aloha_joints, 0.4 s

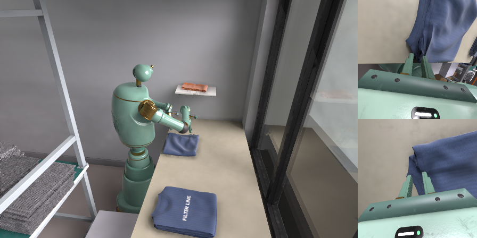R joints 58 7 -70 81 78 -124 -41, 494 -35 867, 21 -17 -96, -54 -84 3, 26. L joints 35 43 -59 114 93 -76 -131, 346 82 856, -8 -59 -80, -40 -72 57, 21. Torso joints 361. Base. Camera -289 -1525 1877, 36 81 -47, 91 -40 1
[0.618, 0.755, -1.024, 1.990, 1.622, -1.318, -2.291, 0.19, 1.013, 0.123, -1.227, 1.421, 1.369, -2.161, -0.712, 0.24, 0.361, 0.000, 0.000, 0.000]

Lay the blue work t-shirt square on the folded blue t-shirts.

[0.725, 0.720, -1.107, 2.066, 1.560, -1.488, -1.849, 0.26, 1.043, 0.111, -1.186, 1.344, 1.438, -2.168, -0.748, 0.35, 0.361, 0.000, 0.000, 0.000]
